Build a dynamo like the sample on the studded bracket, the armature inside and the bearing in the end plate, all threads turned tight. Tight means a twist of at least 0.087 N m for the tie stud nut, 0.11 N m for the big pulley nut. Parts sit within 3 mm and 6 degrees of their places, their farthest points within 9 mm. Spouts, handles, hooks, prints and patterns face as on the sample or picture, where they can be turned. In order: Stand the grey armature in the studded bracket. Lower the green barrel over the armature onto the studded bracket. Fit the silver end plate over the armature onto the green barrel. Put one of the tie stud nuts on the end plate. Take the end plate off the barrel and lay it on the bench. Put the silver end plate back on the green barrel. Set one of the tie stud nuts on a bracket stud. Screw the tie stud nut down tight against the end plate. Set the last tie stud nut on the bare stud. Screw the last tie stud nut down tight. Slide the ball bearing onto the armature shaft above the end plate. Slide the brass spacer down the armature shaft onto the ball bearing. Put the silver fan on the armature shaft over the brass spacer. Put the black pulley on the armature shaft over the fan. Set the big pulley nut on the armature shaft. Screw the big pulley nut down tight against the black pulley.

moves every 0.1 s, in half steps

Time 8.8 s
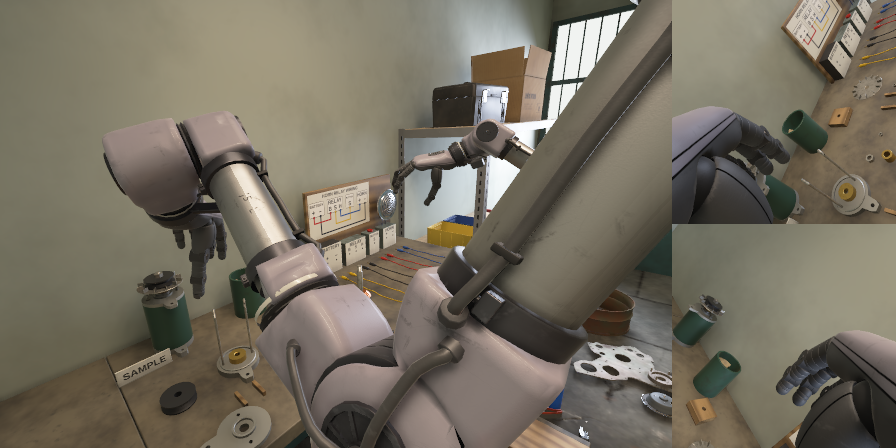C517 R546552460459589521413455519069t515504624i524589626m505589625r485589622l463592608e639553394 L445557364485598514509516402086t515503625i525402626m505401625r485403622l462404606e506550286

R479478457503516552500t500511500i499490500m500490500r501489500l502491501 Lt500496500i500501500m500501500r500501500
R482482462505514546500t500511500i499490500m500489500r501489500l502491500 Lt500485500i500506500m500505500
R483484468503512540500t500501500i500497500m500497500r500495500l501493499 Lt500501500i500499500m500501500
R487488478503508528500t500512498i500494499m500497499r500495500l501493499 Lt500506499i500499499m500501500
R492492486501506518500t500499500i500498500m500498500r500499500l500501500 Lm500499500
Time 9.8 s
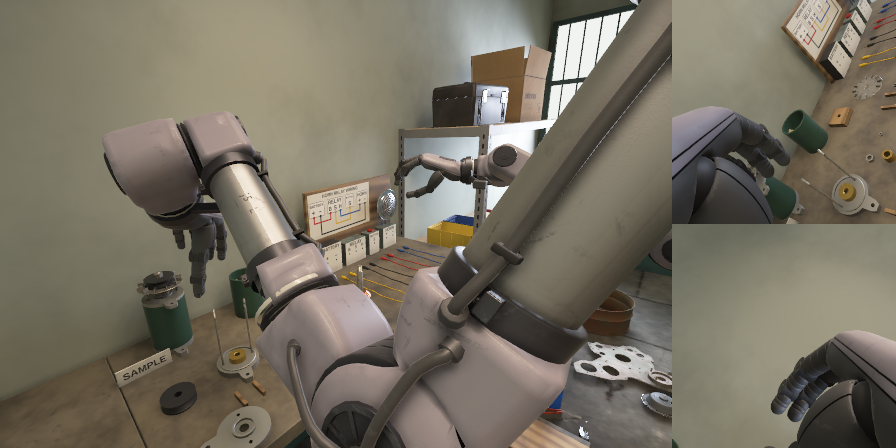C517 R540546450430564531441423526027t516529623i522569625m505573625r487573622l466574609e640559373 L445557364485598514509516402082t515502624i525405625m505404625r485404622l462405607e506550286

Rt499492502i500504501m500500501
B503501499
Rt500499500 B511501496
B523502492
B535503488
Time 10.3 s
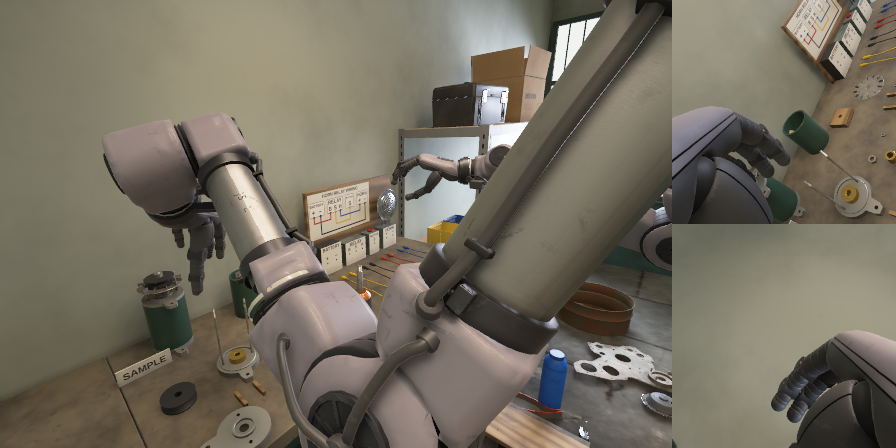C517 R539546453430565531441424527036t515521624i523573626m505573626r487573622l466573609e637559376 L443557368485598514508516402082t515502624i525405625m505404625r485404622l462405607e503550289

B545505484
B555505480
B561505478
B567505476
B569506475
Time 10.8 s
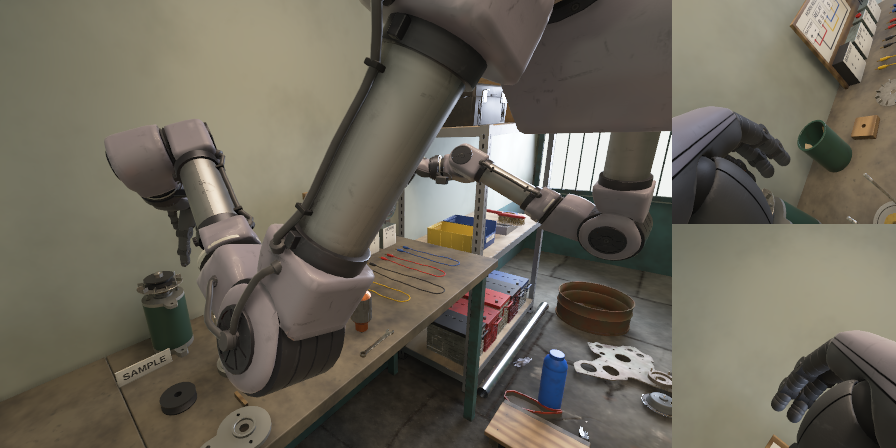C517 R527546476433564536443424531036t515521624i523573626m505573626r487573622l466573609e620559391 L426557397486598515501516401082t515502624i525405625m505404625r485404622l462405607e480550315

L498500501 B568506476
B566506476
B563506477
B555505480
B548504483
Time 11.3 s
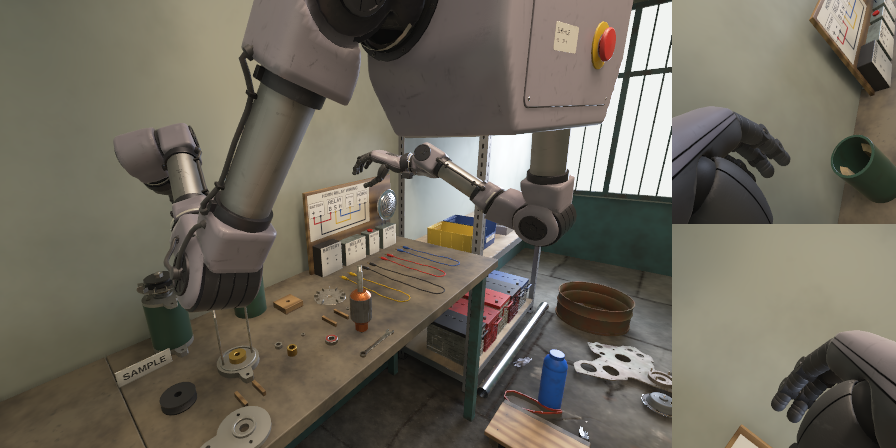C517 R516546503436564542446423535036t515521624i523573626m505573626r487573622l466573609e602559411 L408557433487598516493516402082t515502624i525404625m505404625r485404622l462405607e456550346

B538503487
L502500499 B525502491
B513501495
hold
hold
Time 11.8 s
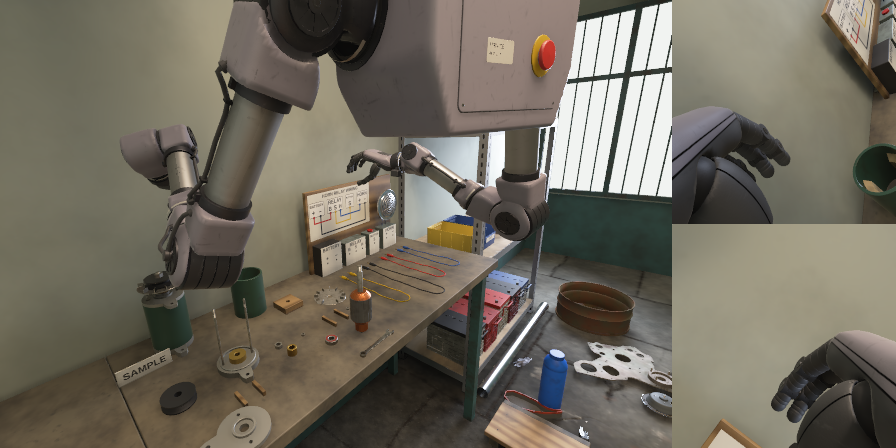C517 R513546514437564544447424537036t515521624i523573626m505573626r487573622l466573609e596559419 L403557447488598517490516402082t515502624i525404625m505404625r485404622l462405607e448550358

hold
hold
hold
L502502499
L511506498500500496500
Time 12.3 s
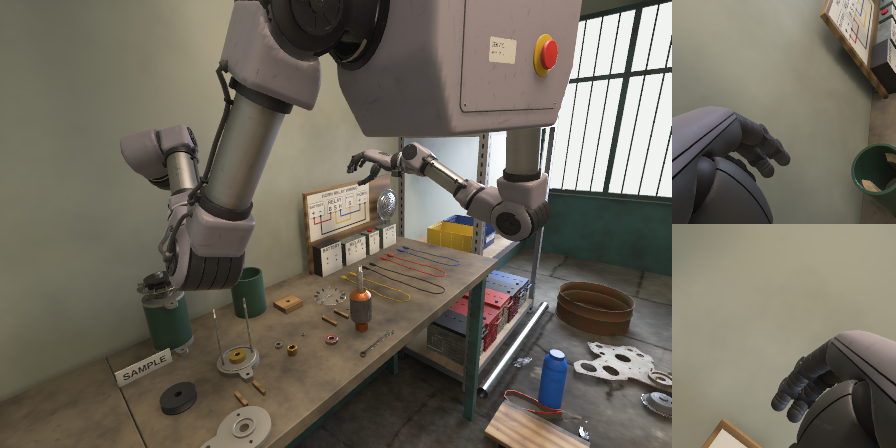C517 R513546513437564544447424537036t515521624i523573626m505573626r487573622l466573609e596559418 L403557446488598517490516402082t515502624i525404625m505404625r485404622l462405607e448550358

L523516500500498488500
L546532498499498475500
R497500499 L567548495499496463500
L585558493500496453500
L596568493501494448500
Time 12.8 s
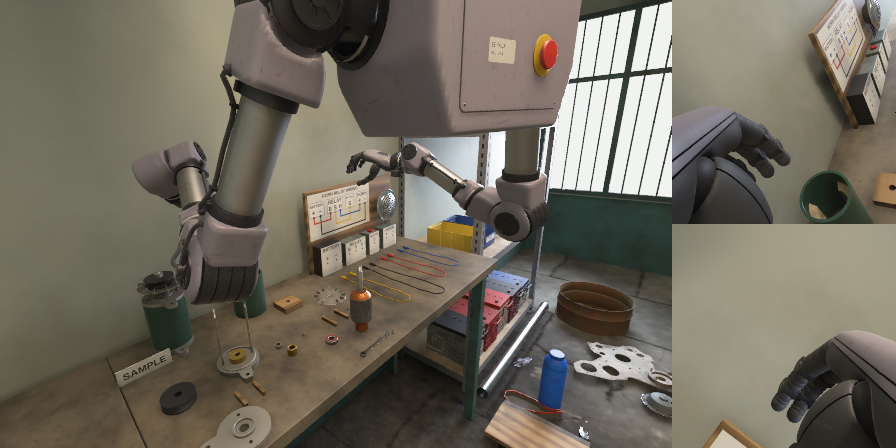C517 R512546513437564544447424537036t515521624i523573626m505573626r487573622l466573609e595559418 L420568445516597516497517402082t515502624i525404625m505404625r485404622l462405607e454553354

L601572493500494446500
L604574493499496444500
L604574493501496443500
L601574493502494445500
L604578491499494444500
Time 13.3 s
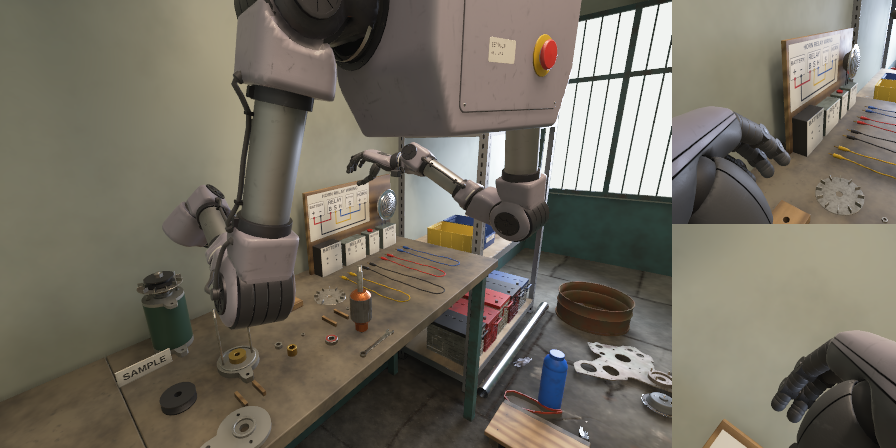C517 R512546513437564544447424537036t515521624i523573626m505573626r487573622l466573609e595559418 L448587444559578519510515402082t515502624i525404625m505404625r485404622l462405607e468558347

L605578492499494444500
L606576494499494444500
L605578492499494444500
L603576492500494446500
L604578491500494446500
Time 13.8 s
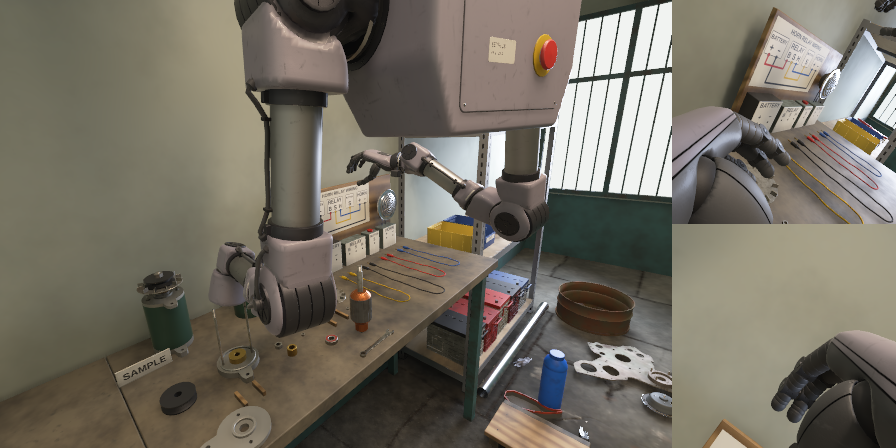C517 R512546513437564544447424537036t515521624i523573626m505573626r487573622l466573609e595559418 L477605442589541522521507402082t515502624i525404625m505404625r485404622l462405607e482560346

L596572493499494452500
L583560494500496461500
L559544497500498469500
L536526497500498481500
R500500500 L515512498
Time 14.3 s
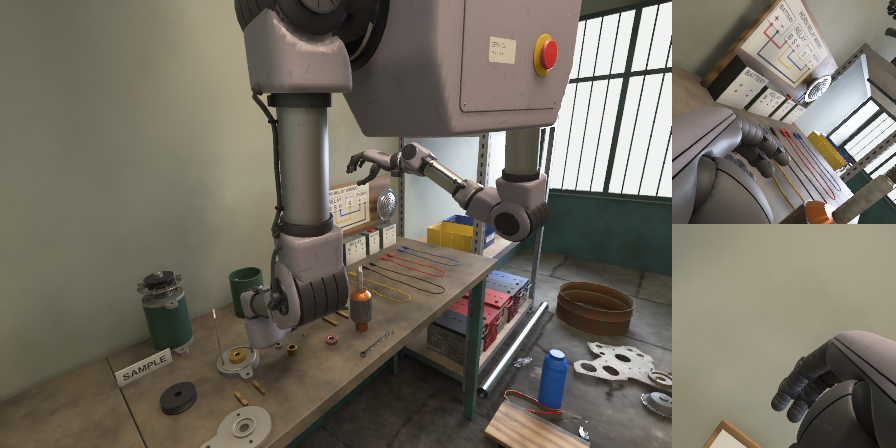C517 R512546513437564544447424537036t515521624i523573626m505573626r487573622l466573609e595559418 L494616441596514525525500403082t515502624i525404625m505404625r485404622l462405607e486560352

hold
hold
L498500501
L501502502
L511506503
L522512505
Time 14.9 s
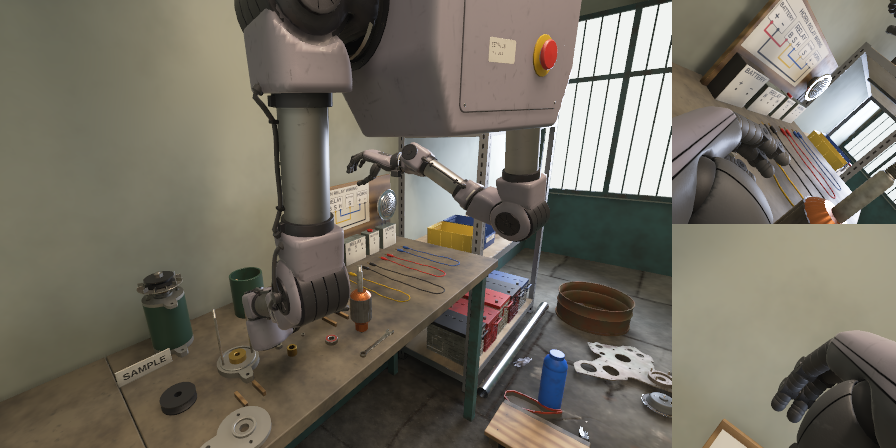C517 R512546513437564544447424537036t515521624i523573626m505573626r487573622l466573609e595559418 L495617441596514525525500403082t515502624i525404625m505404625r485404622l462405607e486560352

L538520509
L552526513499502498500
L552526513
L541520510
L525514506
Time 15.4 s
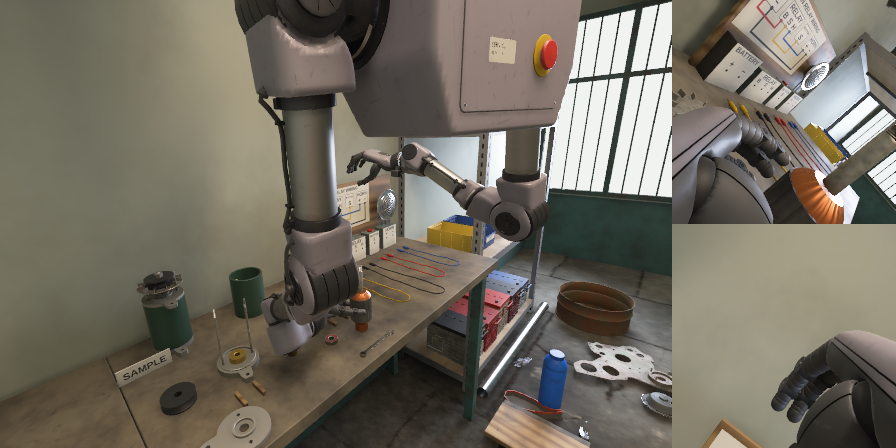C517 R512546513437564544447424537036t515521624i523573626m505573626r487573622l466573609e595559418 L506622444596513524524500403082t515502624i525404625m505404625r485404622l462405607e490560358

L514508503
hold
hold
Lt500497500i500503500m500502500r500502500l502509503
Lt500494500i499506500m500505500r500505500l503512503
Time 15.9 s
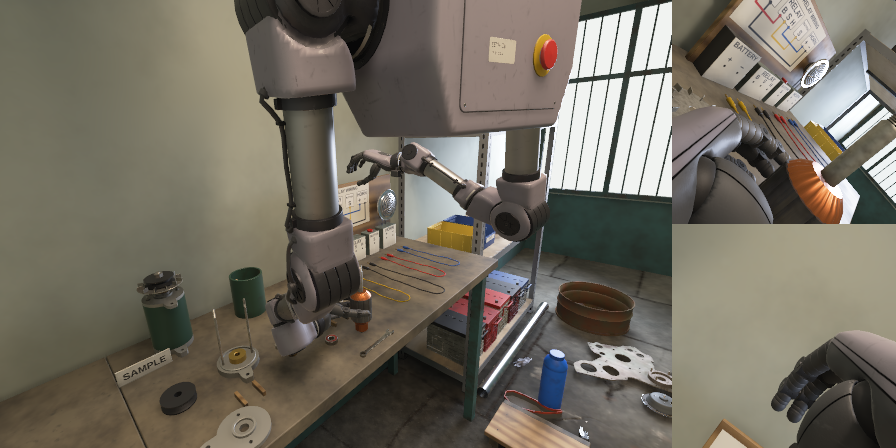C517 R512546513437564544447424537036t515521624i523573626m505573626r487573622l466573609e595559418 L507623444596514524524500403081t515501624i525405625m505405625r485404622l462407608e490560359

Lt500494500i499506500m500505500r500505500
Lt500494500i499506500m500505500r500505500l501505500
Lt500494500i499506500m500505500r500505500l501504500
Lt500494500i499506500m500505500r500505500l501504500
Lt500495500i499506500m500505500r500505500l501504500
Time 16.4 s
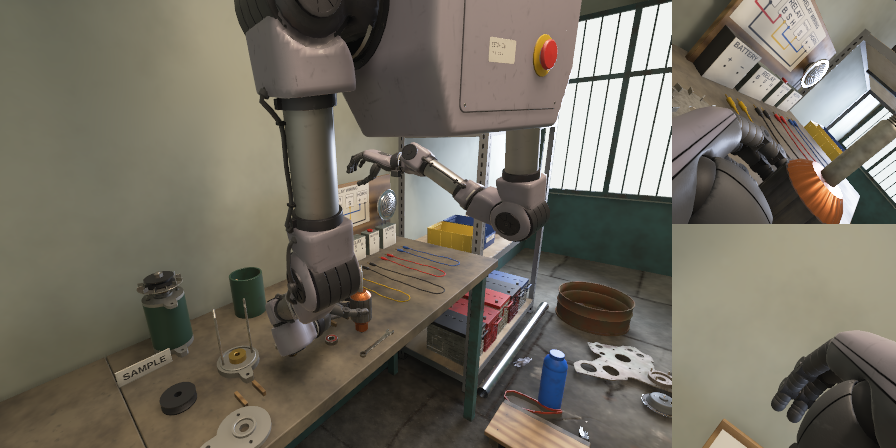C517 R512546513437564544447424537036t515521624i523573626m505573626r487573622l466573609e595559418 L507623444596514524524500403062t515492624i524415625m505413625r486413622l465420610e490560359

Lt500495500i499505500m500505500r500505500l501504500
Lt500495500i500500501m500505500r500505500l501504500
Lt499500500i500499500m500505500r500505500l501504500
Lt500491500i500506500m500502500r501506500l500498500
Lt502470495i499517498m500507499r500504500
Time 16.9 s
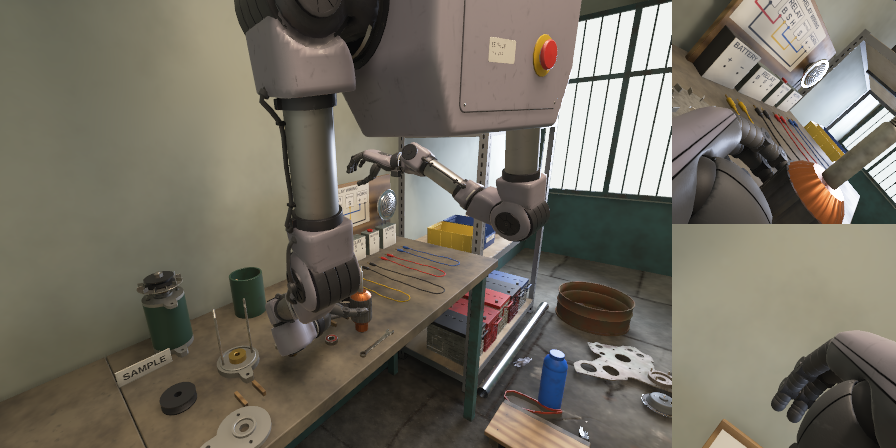C517 R512546513437564544447424537036t515521624i523573626m505573626r487573622l466573609e595559418 L507623444596514524524500403056t515489624i524418626m505418626r486419622l466424610e490560359

Lt504452485i498525495m500512497r500506499
Lt505449481i498527494m500514496r500507499
Lt505448480i498530493m500517496l500501500
Lt505449480l501503500
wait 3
R490506495500496500500 L500498500
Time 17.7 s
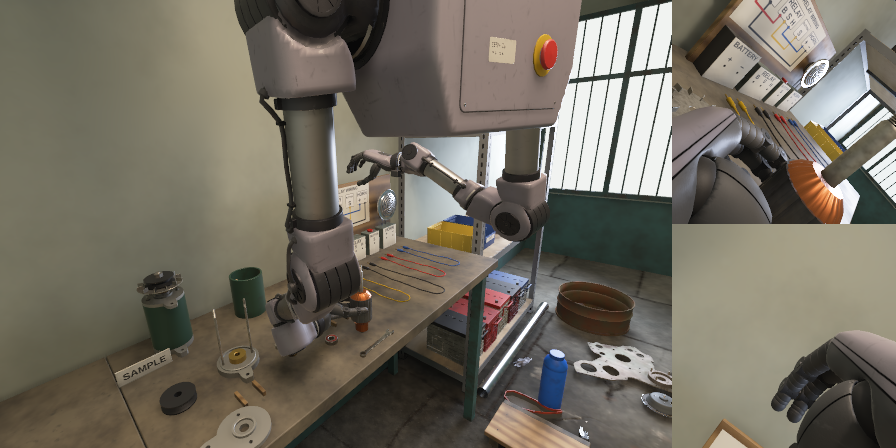C517 R512546513437564544447424537036t515521624i523573626m505573626r487573622l466573609e595559418 L507623444596514524524500403053t515486625i524419625m505418625r486419622l466425610e490560359

R478512487501488497500 L500494500
R458524476500476493500 L500482500
R439536469499466491500 L498468501
R421546459498456489500 L495446503502498499500
R411550453499448487500 L485430502503496501500t511448480r501507499l500501500
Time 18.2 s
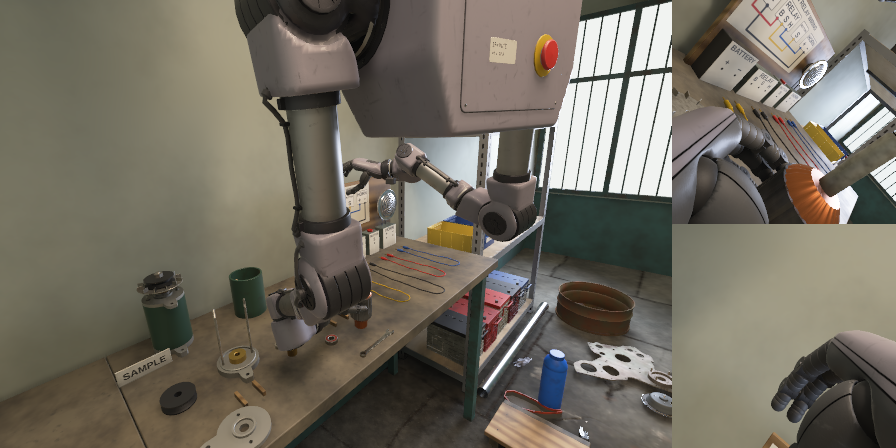C517 R500554506433568528435427523036t515521624i523573626m505573626r487573622l466573609e588559421 L507618443596514524524499403052t508487624i523420626m505418625r486417622l466424610e495560354

R404554450499446487500 L474412495502492499500
R401556448499444487500 L461402489502490499500
R398556447498444485500 L446396484502486499500
R399554449500444484500 L438398482502484499500
R402554450501446486500 L435396481502484499500
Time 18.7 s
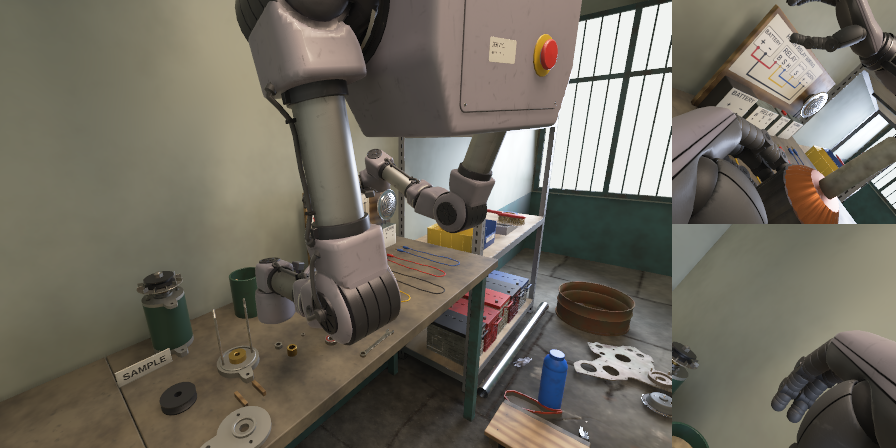C517 R475568491436577496424436489036t515521624i523573626m505573626r487573622l466573609e564556430 L497596440593515533534499406052t506486624i523421626m505417625r486416621l466423609e501559338

R403556449499446487500 L435396481502484499500t515448480m500517496
R411550453499452487500 L432402480502482499500
R422540460500458488500 L430414477503482498500
R442530470499470491500 L421430473503482498500
R464518482499482494500 L410452470502484499500
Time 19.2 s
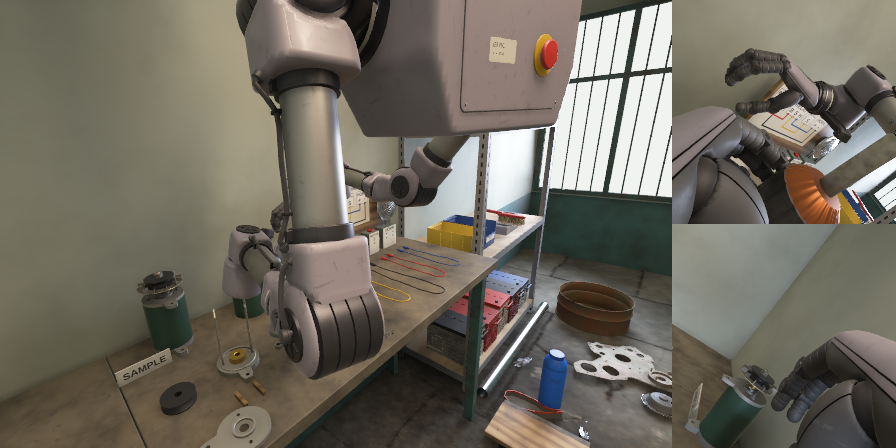C517 R455580479450582473429443459036t515521624i523573626m505573626r487573622l466573609e541543441 L479575434587514547548499412052t508486624i523420626m505417625r486416621l466424609e492557322

R486510492500492496500 L399472468500482500500
R495502499 L395486465502482499500
L391494463502482499500
L389496464502484499500
L388496465500484500500
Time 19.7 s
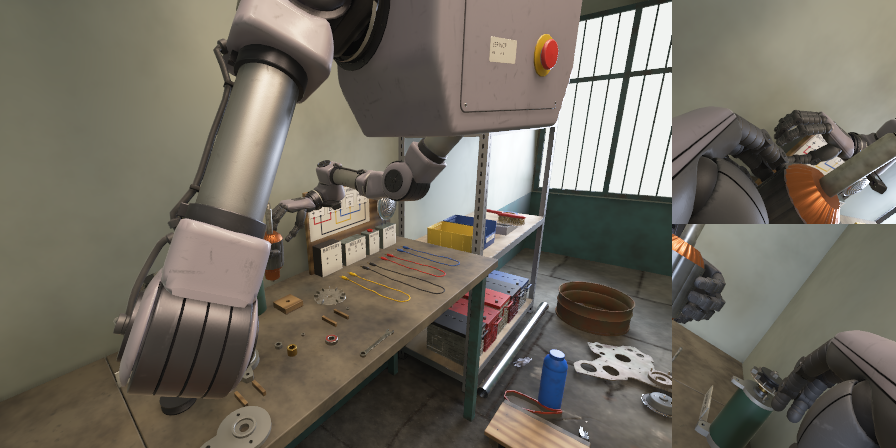C517 R453581478453583471429445457036t515521624i523573626m505573626r487573622l466573609e539541443 L452572425579514560561499420052t508486624i523420626m505417625r486416621l466424609e462545306

L392498465500484500500
L406510468500484500500
L423526474502488499500
L448542484502492499500
L472550492502496499500
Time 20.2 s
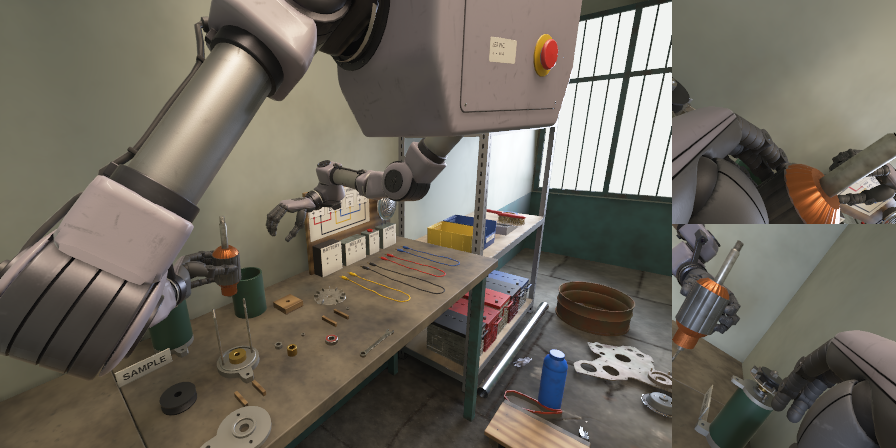C517 R453582478453583471429445457036t515521624i523573626m505573626r487573622l466573609e539541443 L429578418571515569570500428052t508486624i523420626m505417625r486416621l466424609e448537304

L489544497
L496530500t511448480
L498512501
L498500501
hold
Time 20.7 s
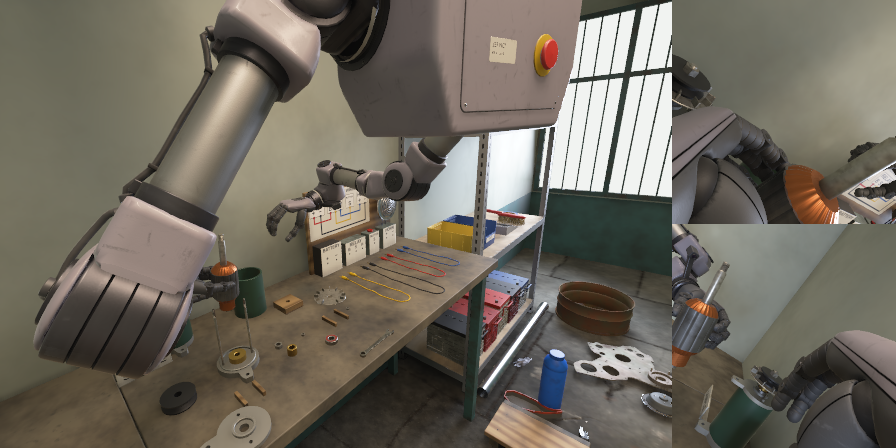C517 R453582478453583471429445457036t515521624i523573626m505573626r487573622l466573609e539541443 L428586418571514569570500429052t506486624i523421626m505417625r486416621l466423609e451541308

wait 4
R497500502
hold
hold
R498498501
hold
L497494502498500497500
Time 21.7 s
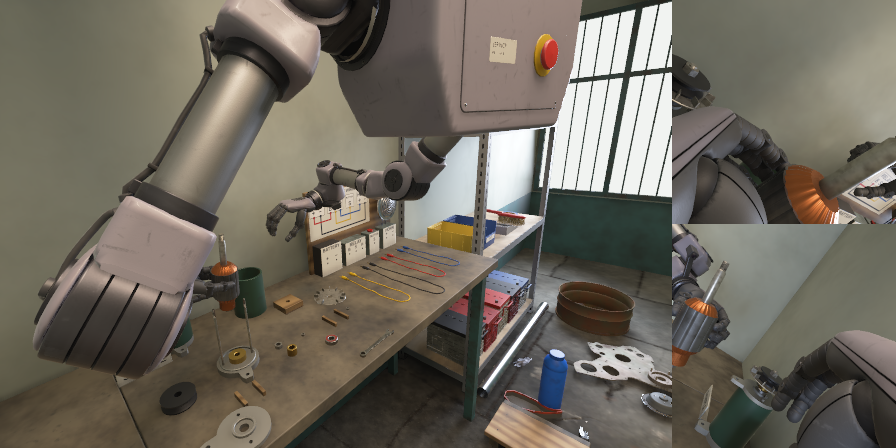C517 R453582478453583471429445457036t515521624i523573626m505573626r487573622l466573609e538540443 L428586418571514569570500429052t506486624i523421626m505417625r486416621l466423609e451541308

L496496500497500495500
L496500500494500490500
L496506498490500487500
L497520499490500487500
L497534499492500491500
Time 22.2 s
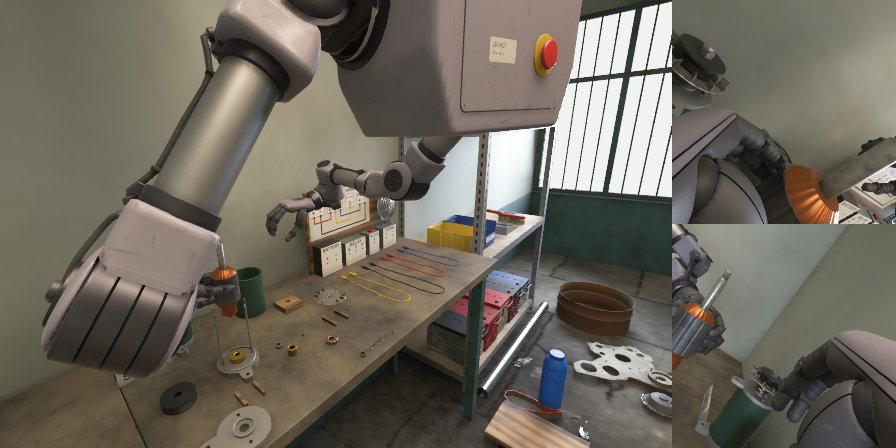C517 R453582478453583471429445457036t515521624i523573626m505573626r487573622l466573609e538540443 L428590417572513568569488429052t506486624i523421626m505417625r486415621l466423609e451542309

L496550500
L496562500499498498500
L498568501
L498566501500500500500r501507500
L498554501
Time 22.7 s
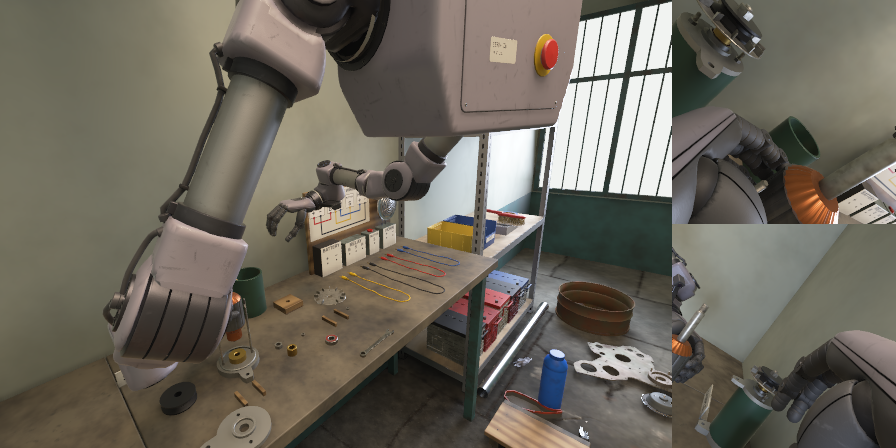C517 R453582478453583471429445457036t515521624i523573626m505573626r487573622l466573609e538540443 L428607417572512568569486429052t505486624i523421626m505417625r486415621l466422609e455549320

L497540502
L497524502
L498512501
hold
L497496499
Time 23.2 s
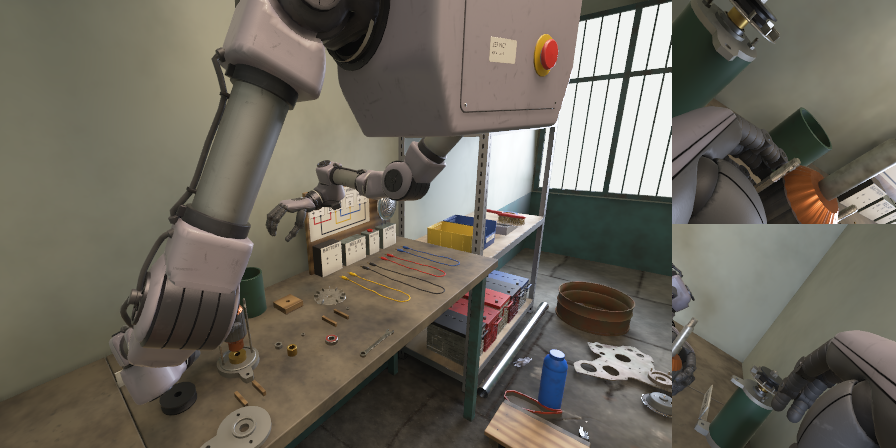C517 R453582478453583471429445457036t515521624i523573626m505573626r487573622l466573609e538540443 L428613417572512568569486429052t505486624i523421626m505417625r486415622l465422609e455551327

hold
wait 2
L496496500
L496498500497500499500
L496500500
L496504500497500499500
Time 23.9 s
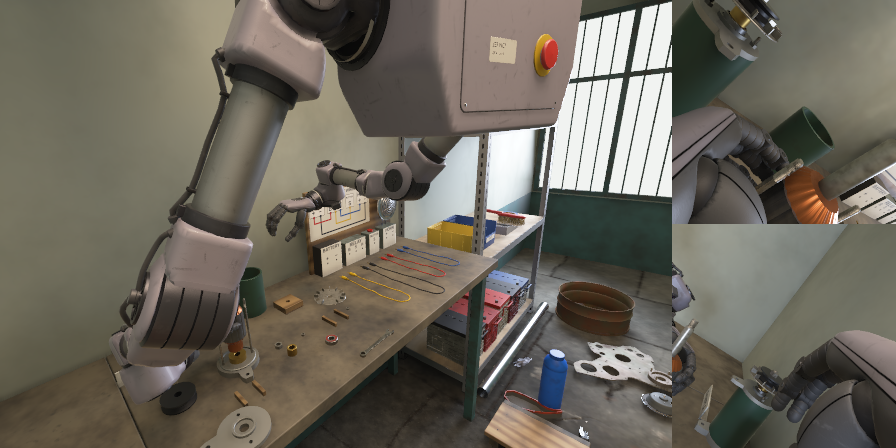C517 R453582478453583471429445457036t515521624i523573626m505573626r487573622l466573609e538540443 L428614417572513568569485430052t505486624i523421626m505417625r486415622l465422609e455551327

L497506502
L497508502
L498506501
L497506499
L496502500
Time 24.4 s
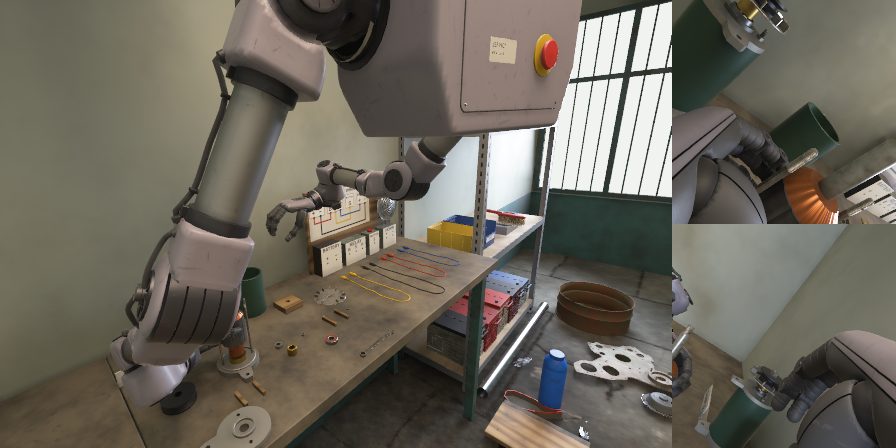C517 R453582478453583471429445457036t515521624i523573626m505573626r487573622l466573609e538540443 L428617417572513568569484430052t505486624i523421626m505417625r486415622l466422609e454552330

hold
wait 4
L496494500
hold
hold
L496496500
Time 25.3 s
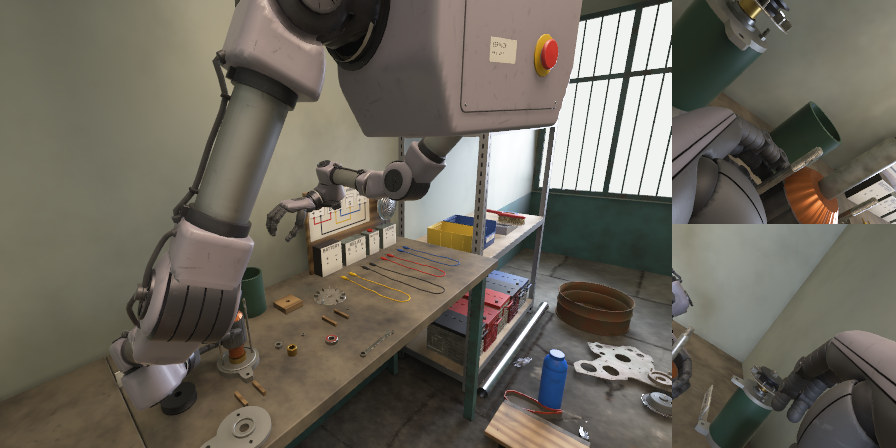C517 R453582478453583471429445457036t515521624i523573626m505573626r487573622l466573609e538540443 L428617417572513568569484430052t505486624i523421626m505417625r486415622l466422609e454552331

L496502500t510460489i498521495m500513497r500505500l500502500
L496504500t503486498i499507499m500505499r500502500l500501500
L497502502t500501500i500499500m500499500r500499500l500499500
L496502500
Lt500499500i500498500r500498500l500498500
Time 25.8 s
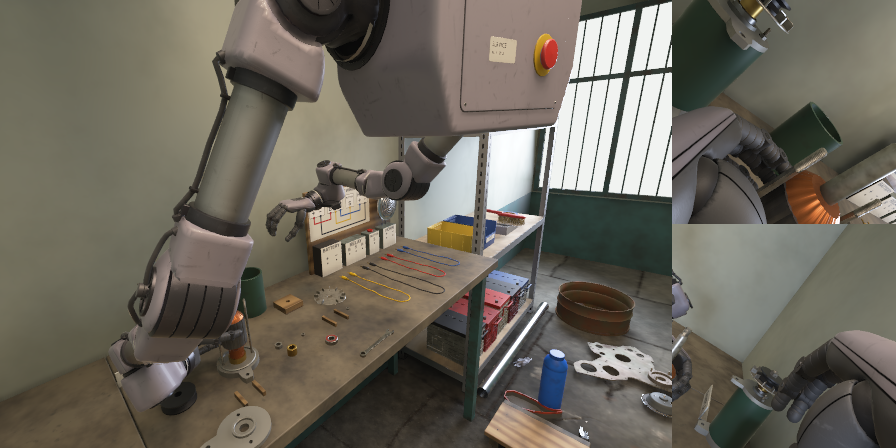C517 R453582478453583471429445457036t515521624i523573626m505573626r487573622l466573609e538540443 L427618418572513568569485430058t504491623i523420625m505416625r486414622l465422609e453552333

Lt501498500m500498500r500498500
Lt501499500i500496500m500496500r500497500l499497500
Lt505501500i501494500m500493500r499494500l499494500
Lt509504500i501491500m500491500r499491500l499494500
L501502497t512506501i501490500m500490500r499490500l499494500
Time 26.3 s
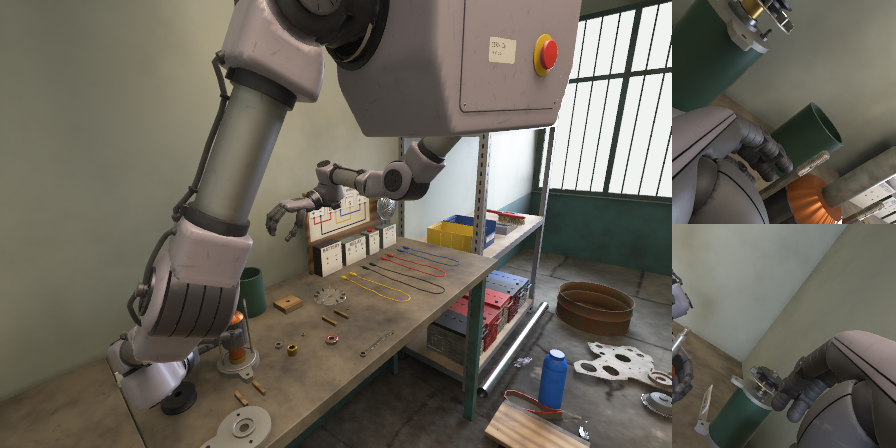C517 R453582478453583471429445457036t515521624i523573626m505573626r487573622l466573609e538540443 L427618418572513568569485430071t510496623i524411626m505407625r485405622l464414609e453552333

Lt511507501i501492500m500492500r499492500l499495499
Lt504503501i500497500m500496500r500496500
L500500500t499499500m500500499r500499500l499498499
L500492500i500502500m500502500r500502500
L500484500i500502500m500503500r500503500
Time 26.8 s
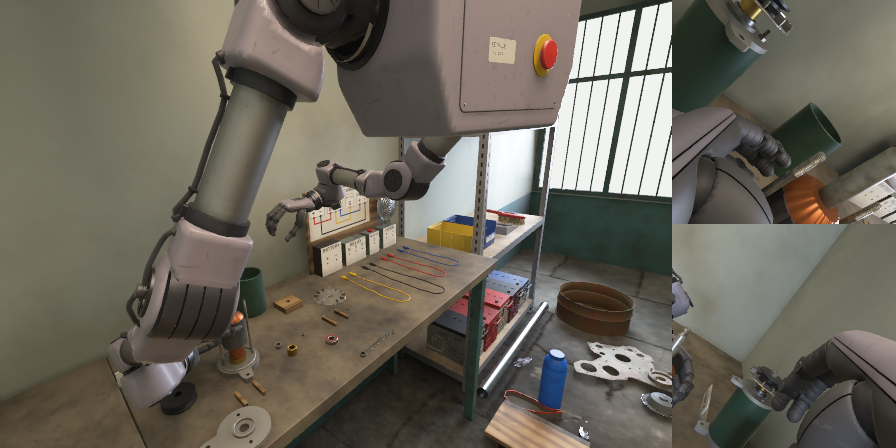C517 R453581478453583471429445457036t515521624i523573626m505573626r487573622l466573609e538540443 L427617418572513568569484430078t515498624i525407626m505403625r485401622l463413610e453552332

L501466497i500502500m500503500r500503500
L499444498m500503500r500503500
L499416498m500503500
L500402500r500503500
L502400499r500503500
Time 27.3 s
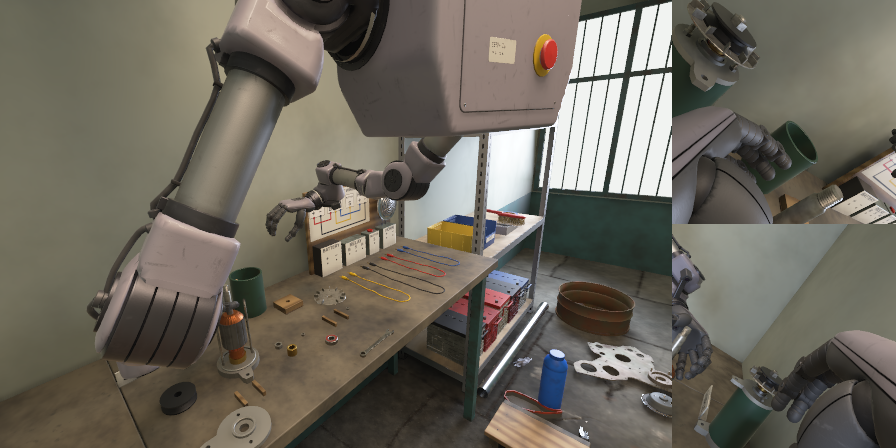C517 R453581478453583471429445457036t515521624i523573626m505573626r487573622l466573609e538540443 L427598417572514568569484430075t515498624i525408626m505408625r485405622l463412609e454547317

L503406501r500503500
L501432502r500502500
L501456502
L500480500
L500494500
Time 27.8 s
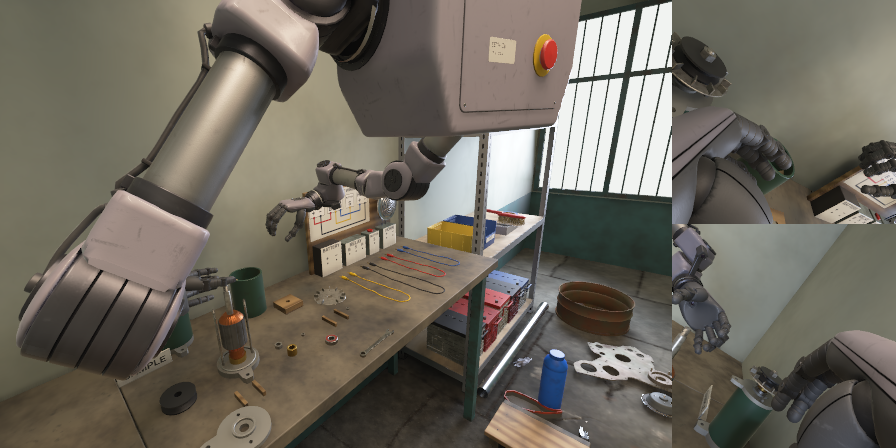C517 R453581478453583471429445457036t515521624i523573626m505573626r487573622l466573609e538540443 L427586417572514568569484430075t515498624i525408626m505408625r485408622l463412609e450540307

hold
hold
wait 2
L503500501
hold
L502502499
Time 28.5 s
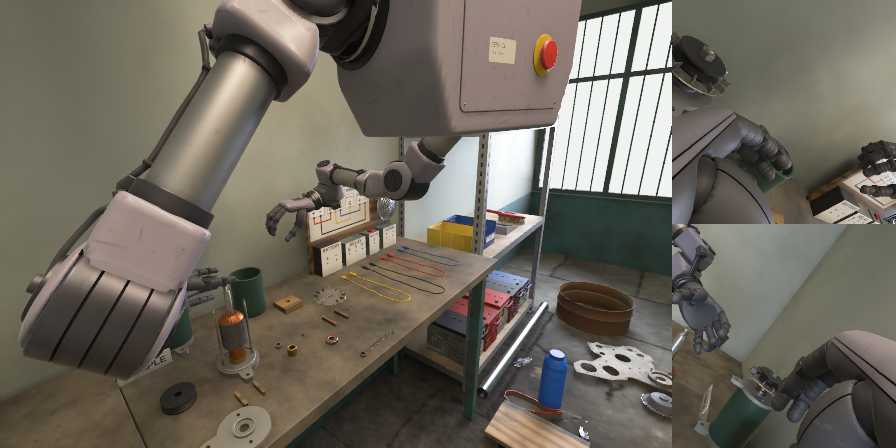C517 R453581478453583471429445457036t515521624i523573626m505573626r487573622l466573609e538540443 L428586418572513568569484430075t515498624i525408626m505408625r485408622l463412609e450540307

hold
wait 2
Lt500505500i501493498m500498499
Lt500518497i502479492m500486496r499493498l499493498
Lt500530491i503472488m500476492r498479493l496483492
Lt500532484i503469482m500469486r497468486l495475486
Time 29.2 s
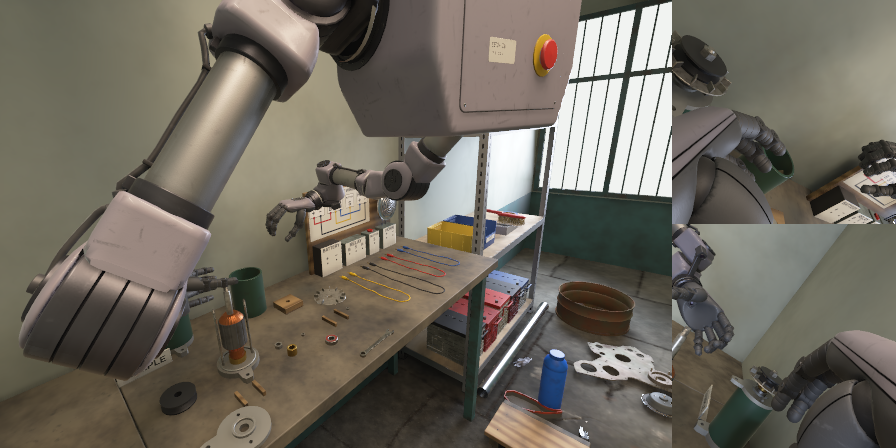C517 R453581478453583471429445457036t515521624i523573626m505573626r487573622l466573609e538540443 L428586417572513568569484430096t515516621i527389619m505394621r484399619l462406607e450540307

Lt500522486i502479486m500473485r497469484l494473479
Lm500483488l495478479
Lt500503496r499491493
hold
R502498499 L501498502i500502502m500502502r500503502l501504505
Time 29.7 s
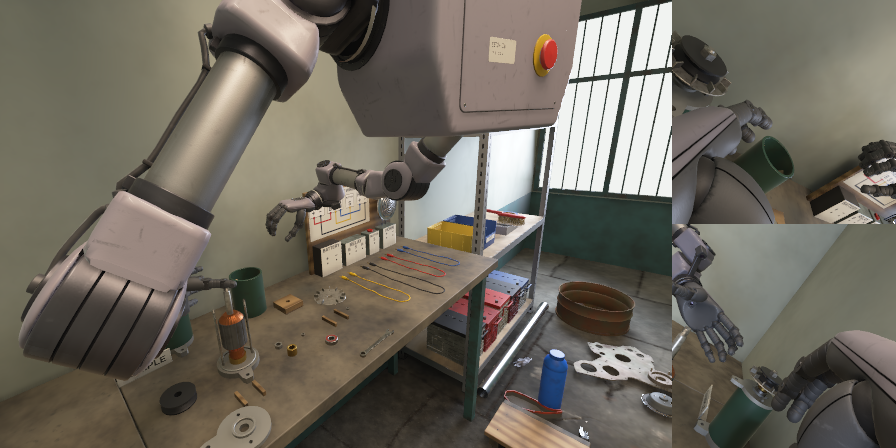C517 R453581478453583471429445457036t515521624i523573626m505573626r487573622l466573609e538540443 L428586417572513568569484430096t515538607i529368605m505367605r481368602l455375582e450540307

R510492501499502503500 L500496512501498502500t500497502i499506505m500506506r501507507l502508510
R520482502500506504500 L500492528501494502500t500493505i499509508m500509508r501510509l502510511
R542464503497512507500 L503486555504488502500t500491509i499510509m500510509r501511509
R559444504496516509500 L504480580507482503500t500488508i499510508m500511508r501506504l501505504
R579430506496522512500 L505474605508478505500t500490507i500504502m500503502r500504503l500502502
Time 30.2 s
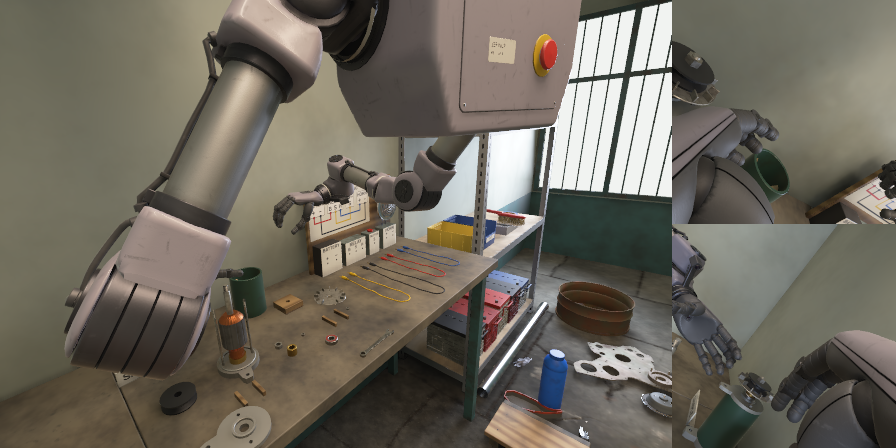C517 R460574479447581474428441463036t515521624i523573626m505573626r487573622l466573609e546547437 L428583427566513574575487435096t515528615i528380615m505379616r482380613l458386595e455546312

R591418508495526515500 L506468618509474506500t500483508i499510504m500506502r500504503l501503502
R596414508494528518500 L504468612509474506500t500502500i500503502m500502502r500503502
R596412508494528518500 L504474596508478505500t500504498i500501502m500503503
R595412506494528518500 L502482569504484502500t500501499i500496499m500499500
R595414506494526518500 L502490546501488502500t500500499i500500501m500501501r500501501
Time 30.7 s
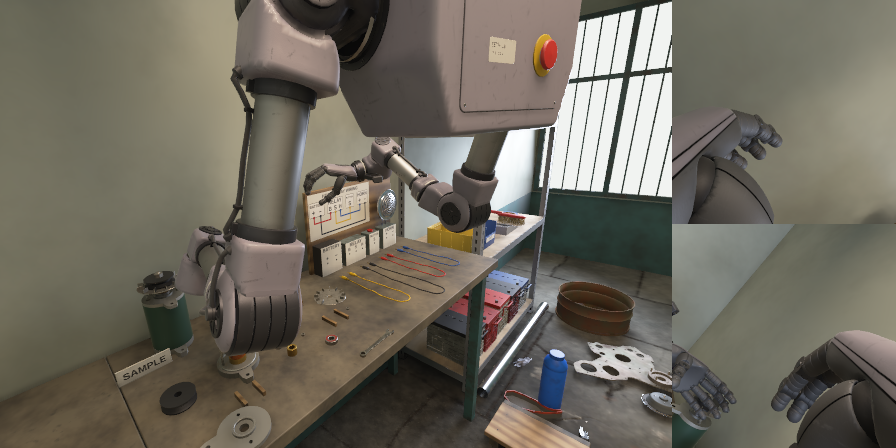C517 R483552482432572486430431482036t515521624i523573626m505573626r487573622l466573609e573557430 L428576453551510585586494449096t515522619i527384618m505383619r483384616l458390597e472558335

R586422504493524516500 L501496521501494502500
R572434503494520513500 Li500502501
R549452503496514509500 Li500501500
R530470503498508508500 L500500500
R513484502
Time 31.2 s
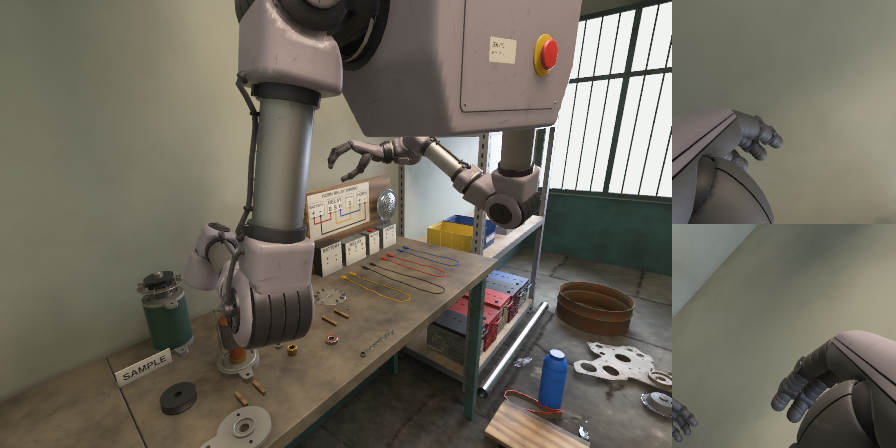C517 R499537483424564495436424495036t515521624i523573626m505573626r487573622l466573609e599555432 L428576456549510587587495451096t515522618i527385619m505384620r483385617l458390597e475559338

R504496500498502501500
R500500500500502500500
hold
hold
B501494506
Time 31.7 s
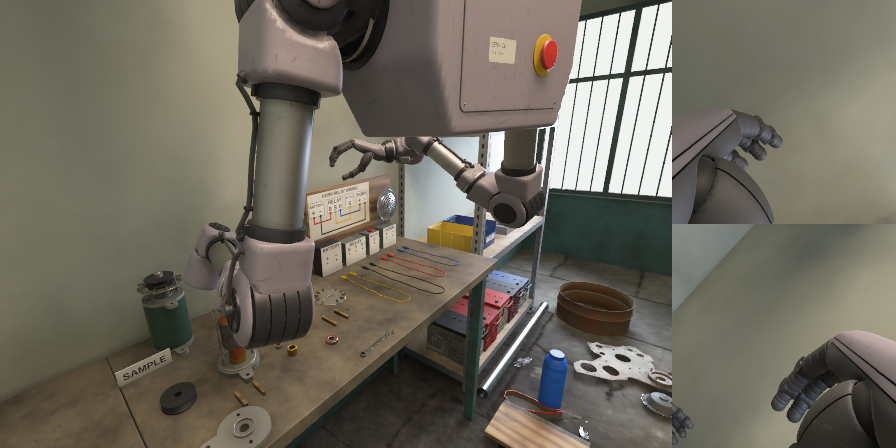C517 R500536483423564496436423496036t515521624i523573626m505573626r487573622l466573609e600555431 L428576456549510587587495451096t515522618i527385619m505384620r483385617l458390597e475559338

B503485515
B505473527
R502498503 B508463537
B511453548
B514445556
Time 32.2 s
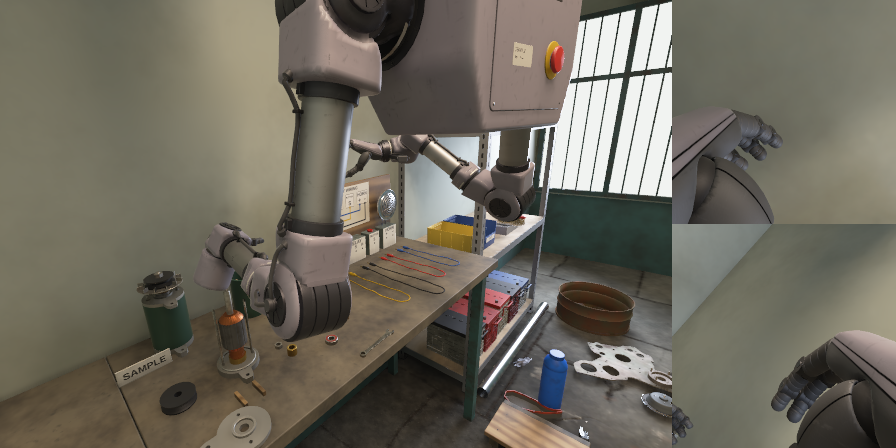C517 R498536489424564488437423490036t515521624i523573626m505573626r487573622l466573609e604555448 L430576454540510591592495461096t515522618i527385619m505384620r483385617l458390597e489559342

B515440561
B516436565
B517433568
B518431570
B518434568
